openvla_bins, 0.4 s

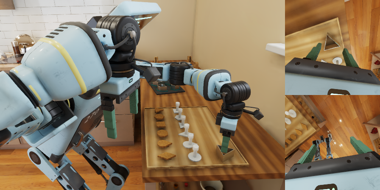R -46 62 491, 2 92 40, -37 38 -85, 110. L 314 180 739, 3 91 41, -48 37 -79, 70. Base. Camera 549, -2 -92 -40

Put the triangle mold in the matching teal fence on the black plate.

128 128 128 128 128 128 255 129 158 140 128 130 127 163 128 128 128
